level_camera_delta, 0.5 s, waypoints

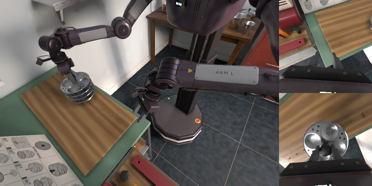R -421 485 534, 0 100 0, -43 0 90, 38. L -53 513 294, -46 86 -20, -39 0 92, 42. Base. Camera 1460, -7 77 63, 100 9 0

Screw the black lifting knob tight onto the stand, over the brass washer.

R501502500500616500491 L500500500 B500500500
